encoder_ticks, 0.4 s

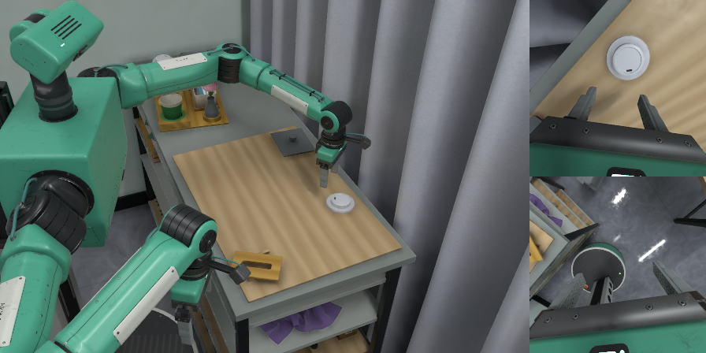R joints 122 85 -102 136 -74 102 -114, 356 -373 259, -1 0 -100, -23 -97 0, 110. L joints 86 34 -94 77 88 -84 11, 699 227 89, 0 1 -100, -52 -85 -1, 67. Torso joints 625. Base. Camera 450 -998 1080, 4 78 -63, 100 -4 1
3436,3017,883,3597,1210,3205,747,110,3031,2439,977,2920,3050,1097,2173,67,625,0,0,2048

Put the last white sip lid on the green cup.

3436,3018,883,3599,1211,3205,748,110,3017,2347,987,2799,3045,1103,2146,67,626,0,0,2048
